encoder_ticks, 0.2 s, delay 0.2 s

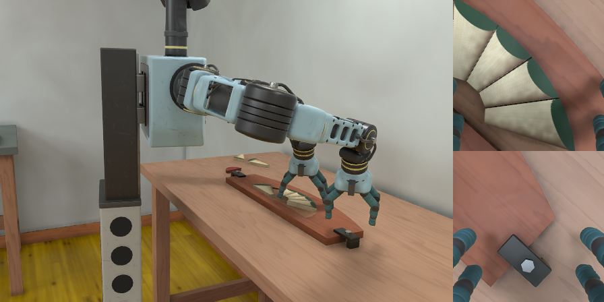R joints 77 84 -91 114 91 -60 64, 440 -322 76, 20 26 -94, 81 -59 1, 87, tips 19 -52 131, 19 51 131, -19 52 131, -19 -51 131. L joints 80 -11 -100 72 -109 92 50, 426 -90 50, 18 23 -95, 81 -59 1, 112, tips 19 68 130, 19 -68 130, -19 -68 130, -19 68 130. Torso joints 721. Base. Camera -138 -1192 453, 27 94 -22, 96 -27 3
2924,3004,1009,3346,3083,1368,2774,87,19,-52,131,19,51,131,-19,52,131,-19,-51,131,2961,1920,911,2870,812,3097,2612,112,19,68,130,19,-68,130,-19,-68,130,-19,68,130,721,0,0,2048

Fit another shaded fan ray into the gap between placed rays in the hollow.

2924,3004,1009,3347,3082,1368,2775,87,19,-52,131,19,52,131,-19,51,131,-19,-52,131,2987,1995,942,2951,844,3149,2707,112,19,67,131,19,-68,130,-19,-68,131,-19,69,131,721,0,0,2048
